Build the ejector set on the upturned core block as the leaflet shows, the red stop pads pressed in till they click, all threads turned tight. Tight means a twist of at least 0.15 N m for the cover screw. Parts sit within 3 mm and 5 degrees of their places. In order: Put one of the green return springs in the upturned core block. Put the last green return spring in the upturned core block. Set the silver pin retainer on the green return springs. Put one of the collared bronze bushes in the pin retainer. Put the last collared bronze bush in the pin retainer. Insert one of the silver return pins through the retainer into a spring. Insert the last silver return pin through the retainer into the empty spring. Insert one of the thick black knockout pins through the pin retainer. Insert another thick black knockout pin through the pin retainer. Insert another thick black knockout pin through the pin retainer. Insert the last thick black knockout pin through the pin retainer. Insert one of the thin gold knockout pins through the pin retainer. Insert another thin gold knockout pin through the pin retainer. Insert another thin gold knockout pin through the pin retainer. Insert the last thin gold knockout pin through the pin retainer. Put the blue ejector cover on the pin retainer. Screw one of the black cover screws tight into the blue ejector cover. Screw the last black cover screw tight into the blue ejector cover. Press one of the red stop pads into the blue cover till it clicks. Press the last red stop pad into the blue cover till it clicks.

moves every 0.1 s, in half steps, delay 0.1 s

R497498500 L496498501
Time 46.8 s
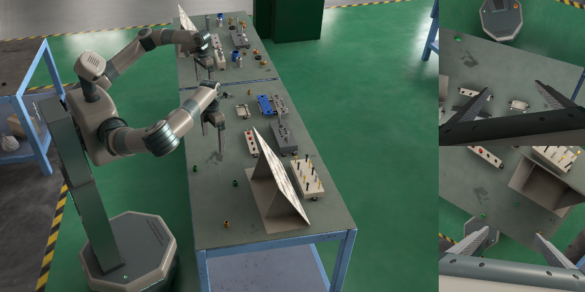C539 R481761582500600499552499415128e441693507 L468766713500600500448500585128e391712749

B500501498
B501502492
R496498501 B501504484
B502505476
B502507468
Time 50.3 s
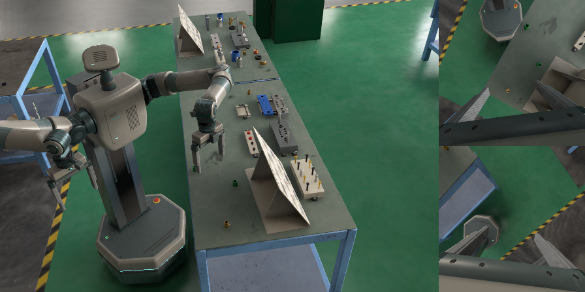C539 R355761508499600500432499426128e272694526 L477766556500600500568500574128e491712639

hold
hold
L510516518500492500460
L522538534500480500460
L539568559500466500460
L549592577500456500460
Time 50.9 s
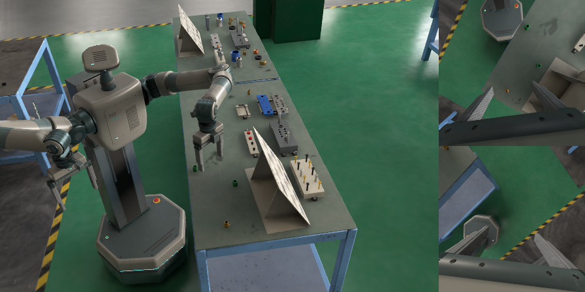C539 R355761508499600500432499426128e272693526 L478768558500600500565500576089e492713641

L558608590500448500466
L560616596500444500500
L561620598498442501500e550560597
L561622598498442501500e543560595
L562622595500442500500e536560590
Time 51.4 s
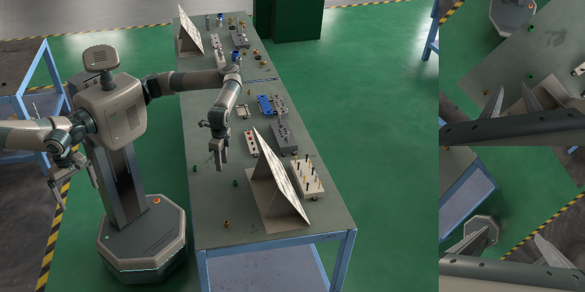C539 R356761508499600500432499426128e272694526 L490789575500600500535500594046e503724659

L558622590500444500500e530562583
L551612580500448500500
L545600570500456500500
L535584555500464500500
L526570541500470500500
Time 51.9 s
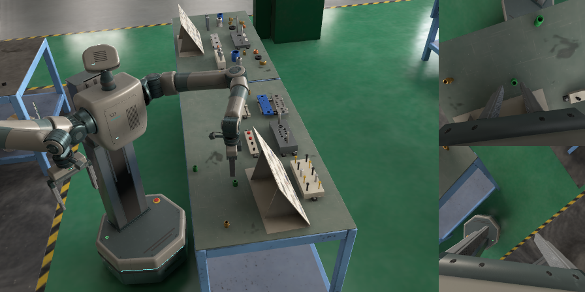C539 R355761508499600500432499426128e272694526 L501813591500600500498500600046e509735676

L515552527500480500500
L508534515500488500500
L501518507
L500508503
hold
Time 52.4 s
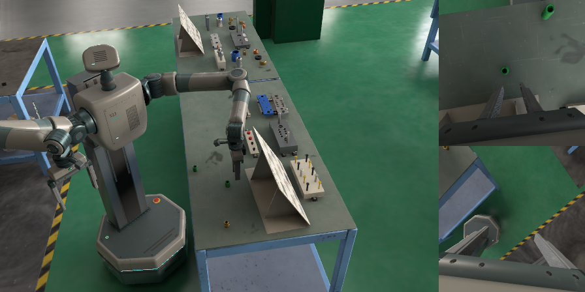C539 R356761508499600500432499426128e272694526 L504823597500600500484500599046e510741680

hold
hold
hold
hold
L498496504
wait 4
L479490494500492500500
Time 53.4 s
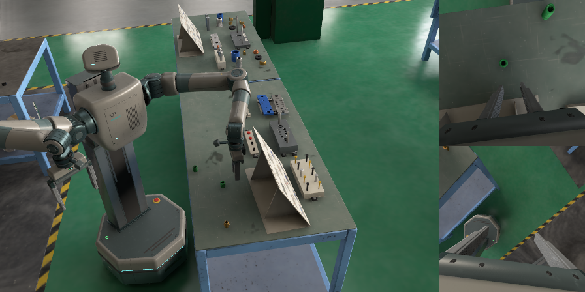C539 R355761508499600500432499426128e272694526 L504824597500600500484500599046e510741680

L456482486500482500500
L431476476499472498500
L420478472499466498500e493480458
L424492474500468500500
L439508479500472500500
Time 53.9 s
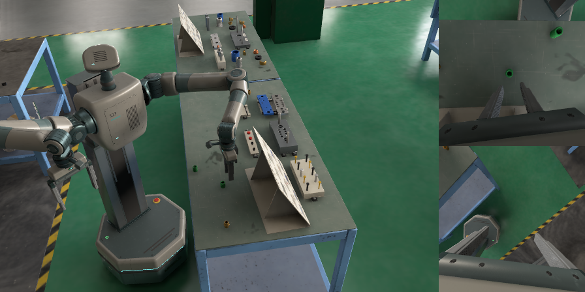C539 R355761508499600500432499426128e272694526 L494820593501600500469500595046e510739676

L461518486501480502500
L479520494
L493514501
L497508503498498501500
hold
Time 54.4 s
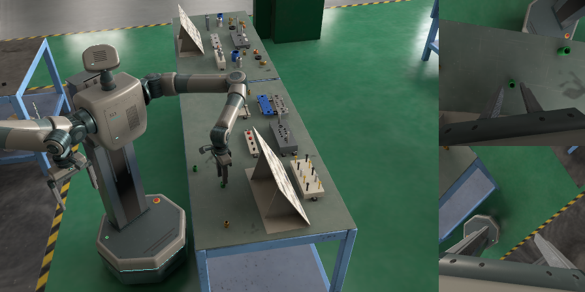C539 R355761508499600500432499426128e272693526 L488824590500600501459499591046e509739671

hold
hold
L500512503
L501528502
L500538503
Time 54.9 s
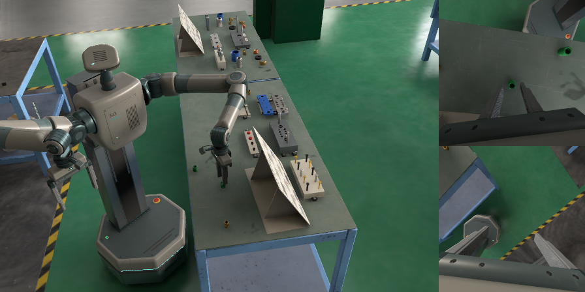C539 R355761508499600500432499426128e272693526 L488825590500600500458500591046e509740671

L500538503
L500530503
L500522503
hold
hold
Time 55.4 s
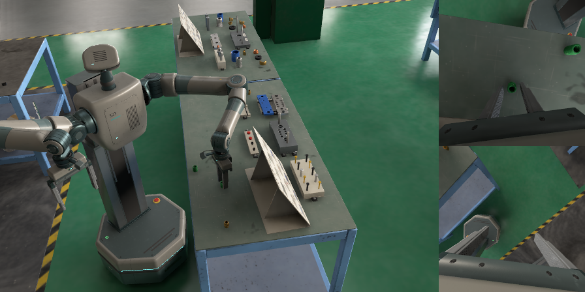C539 R355761508499600500432499426128e272693526 L488831590500600500458500591046e509744670

hold
hold
L498498501499500498460
L498498501500500500460
L500498503500500500471
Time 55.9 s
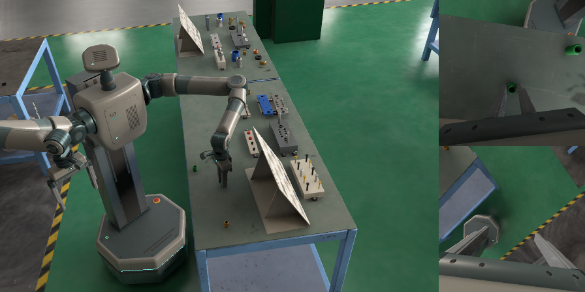C539 R355761508499600500432499426128e272693526 L488832590500600500458500591023e509744670

hold
L500496503
L500480506
L501464513500496500500
L502456538500490500500
L502458570500482500500e507470563
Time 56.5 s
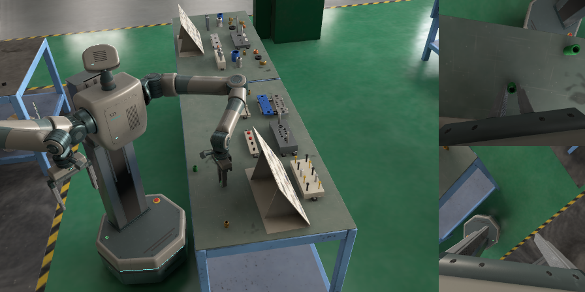C539 R355761508499600500432499426128e272693526 L488830591500600500458500591023e509743671

L504464608500472500500
L506468638500464500500
L509470657500458500500
L513472664501456502500
L520474666501456502500
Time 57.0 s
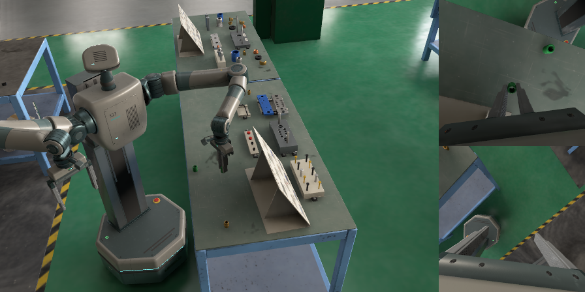C539 R355761508499600500432499426128e272694526 L489822611501600499442501581023e510739692

L529476666501456502500e469502674
L543476662501456502500
L558478657501456502500
L577478645503456500500
L596478634503456500500
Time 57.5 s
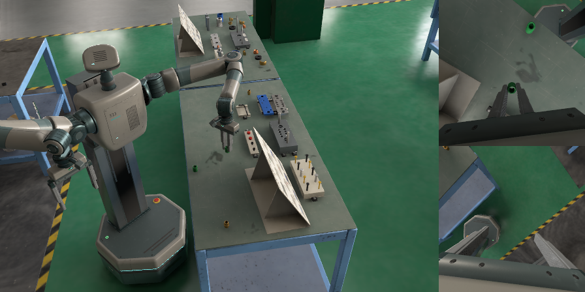C539 R355761508499600500432499426128e272694526 L495818643500600499420501560023e504740727

L617480613502456499500
L634482595502454499500e464510566
L647484574502454499500e484500527
L657484554502456499500e502492496
L663486538502456499500
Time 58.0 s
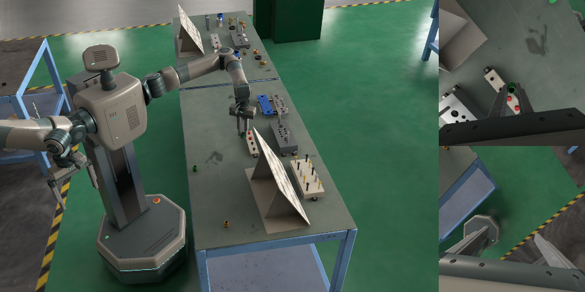C539 R356761508499600500432499426128e272694526 L518814665499600499406499533023e495743747

L667488524500456497500
L665492512500456497500
L660494506502458496500
L644496501502462496500
L626500499502468496500
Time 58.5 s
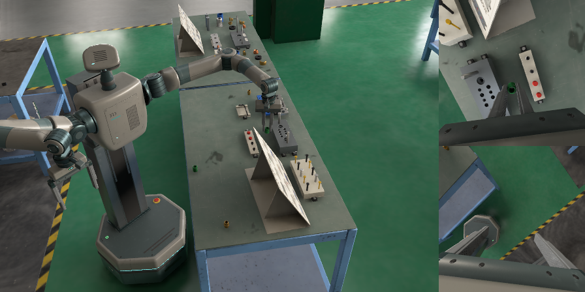C539 R356761508499600500432499426128e272693526 L550812670498600499400498503023e500741738

L601506497502474496500
L580514497500478497500
L550518496
L526518499
L507512499
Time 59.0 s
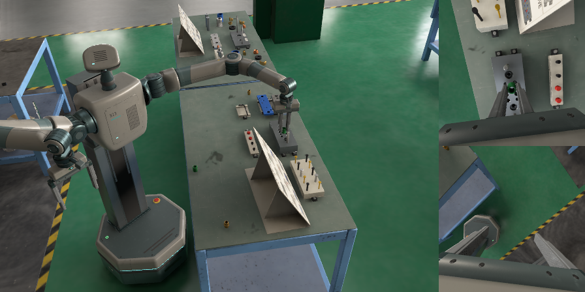C539 R356761508499600500432499426128e272694526 L571814670499600500401499485023e505741724

hold
hold
hold
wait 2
L499498498
hold
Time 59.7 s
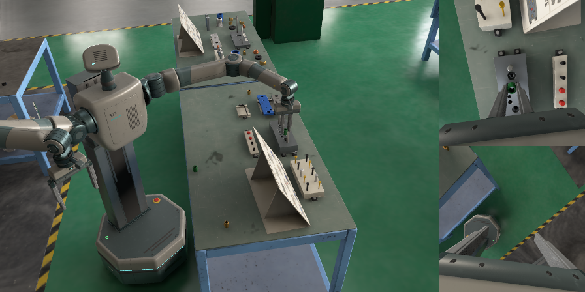C539 R356761508499600500432499426128e272694526 L572816670500600500401500484023e506742724

hold
L497498500
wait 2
L496502495
L493506492
L494508490e502498490
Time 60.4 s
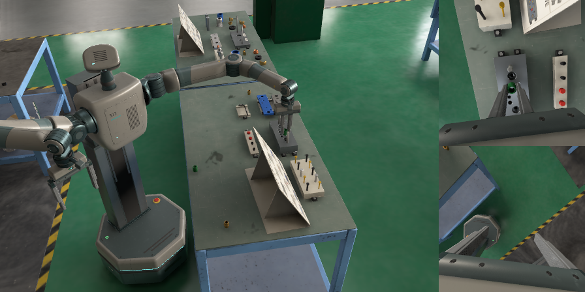C539 R356761508499600500432499426128e272694526 L572817669500600500401500484023e506742723

L493506492e504494489
L496504495e502494490
L497504500e503498492
L498508501e502506496
L498512501
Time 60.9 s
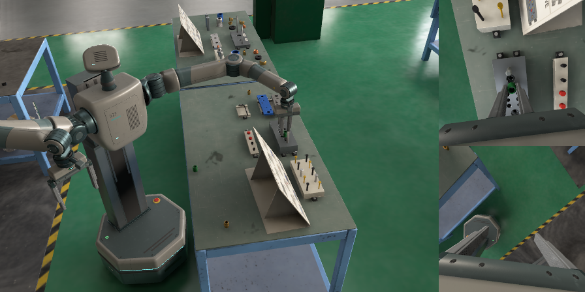C539 R356761508499600500432499426128e272694526 L571818668500600500401500484023e506742722

L498516501
L497514500
hold
hold
L498514501
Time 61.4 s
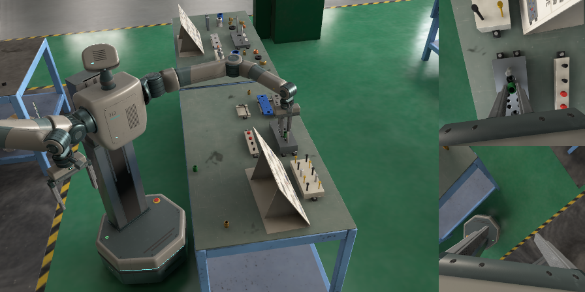C539 R355761508499600500432499426128e272693525 L571819668500600499401500484023e506742722

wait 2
L498502501
L498490501
L498484501
L497478500
L496480501
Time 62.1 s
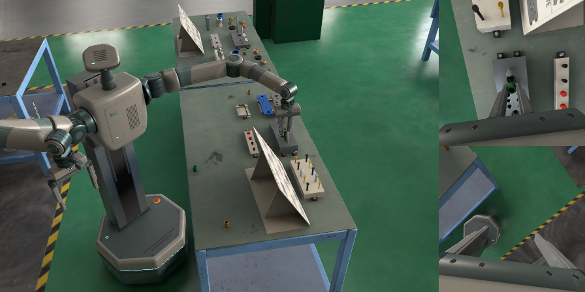C539 R356761508499600500432499426128e272693525 L571819668500600500401500484023e506742722

hold
hold
hold
L498498501
hold
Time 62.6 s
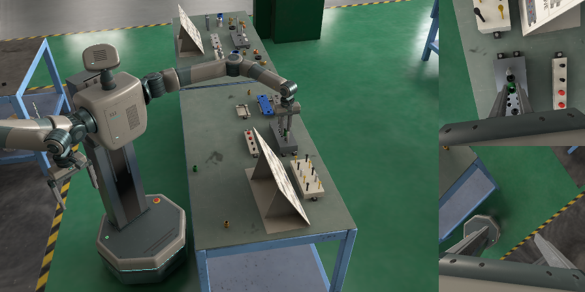C539 R356761508499600500432499426128e272693525 L571817668500600500401500484023e506742722

hold
hold
L497496503
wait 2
L498504501
L498510501
L498516501
L498518501
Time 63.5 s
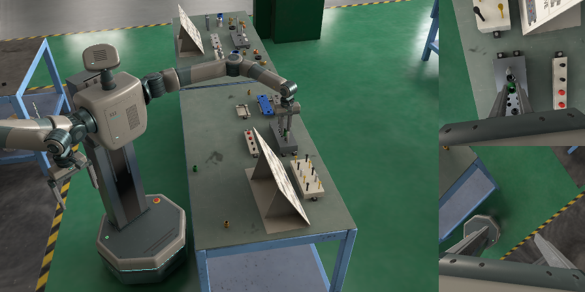C539 R356761508499600500432499426128e272693525 L571817668500600500401500484023e506742723

L498518501
L497514500
L497514500
hold
hold
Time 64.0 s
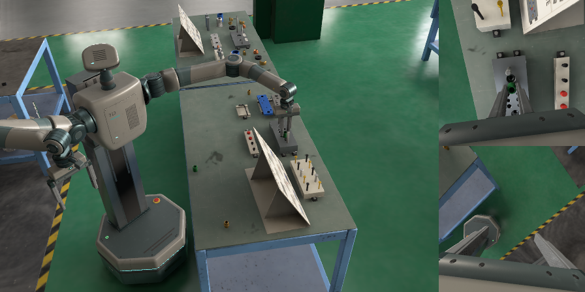C539 R355761508499600500432499426128e272693525 L571819668500600499401500484023e506743723

L498502501
L498490501
L498482501
L497478500
L496478501
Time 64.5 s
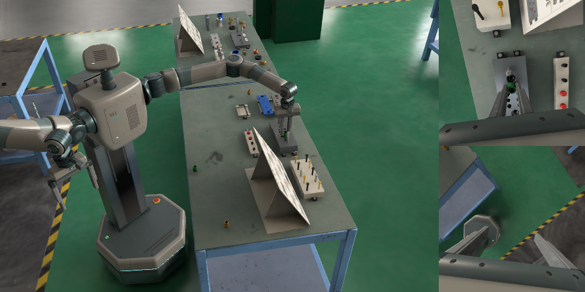C539 R356761508499600500432499426128e272693525 L571819668500600500401500484023e506743722

L496486501
hold
hold
hold
hold
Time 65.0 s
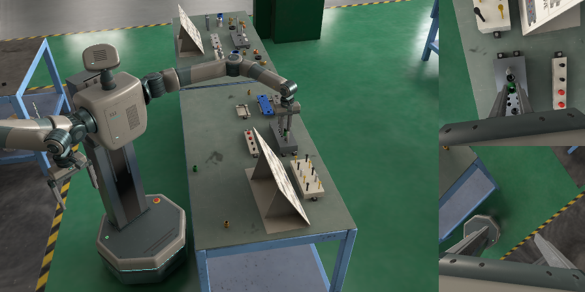C539 R356761508499600500432499426128e272693525 L571817668500600500401500484023e506742723

L498504501
L498512501
L500518500
L500520500
L499516498
L497514500
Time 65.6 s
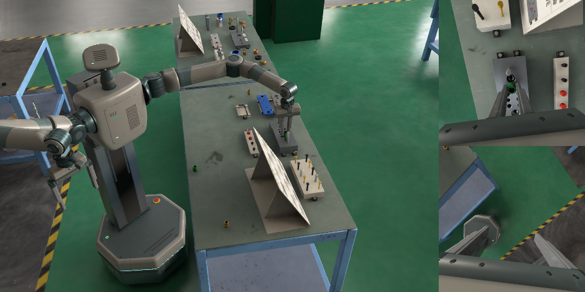C539 R356761508499600500432499426128e272693525 L571819668500600500401500484023e506743722

hold
hold
hold
L497500500500500500500
L496486498
